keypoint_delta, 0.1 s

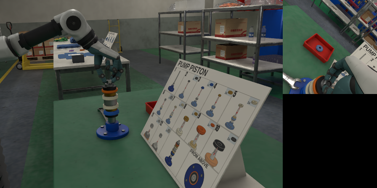R -122 206 880, -1 100 -1, 92 1 39, 11, tips 17 34 123, 23 59 124, 6 61 124, -10 41 57, -21 40 52. Base. Camera 1209, -1 29 96, 100 4 0

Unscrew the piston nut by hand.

R501500497516500499486499504t498517494i500495498m500494497r499501499l500500500 B500500500
